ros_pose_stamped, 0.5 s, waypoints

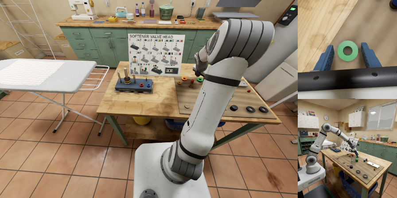R 594 -285 42, 25 -43 -87, -86 -52 1, 54. Base. Camera 0 147 527, 63 -3 -77, -5 -100 0
pose: {position: {x: 0.5941, y: -0.2850, z: 0.0417}, orientation: {x: 0.841, y: -0.474, z: 0.223, w: 0.132}}
gripper: {position: 0.0537}
base: {forward: 0.0000, left: 0.0000, turn_left: 0.000}

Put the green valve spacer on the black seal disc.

pose: {position: {x: 0.5946, y: -0.2854, z: 0.0234}, orientation: {x: 0.841, y: -0.474, z: 0.224, w: 0.132}}
